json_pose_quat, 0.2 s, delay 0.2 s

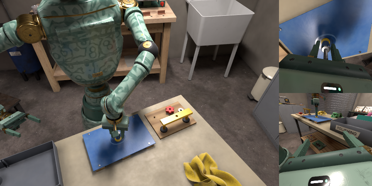R 267 -404 843, 71 70 -7, 69 -66 28, 110. L 511 -24 854, 0 0 -100, -52 -86 0, 36. Base. Camera 1001 -131 1586, -66 30 -69, 43 90 -2
{"right": {"position": [0.267, -0.404, 0.843], "rotation": [0.167, -0.629, -0.374, -0.661], "gripper": 0.110}, "left": {"position": [0.511, -0.024, 0.854], "rotation": [0.001, 0.963, -0.269, -0.002], "gripper": 0.036}, "base": [0.000, 0.000, 0.000]}

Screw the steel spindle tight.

{"left": {"position": [0.511, -0.024, 0.853], "rotation": [-0.001, 0.983, 0.184, -0.001]}}
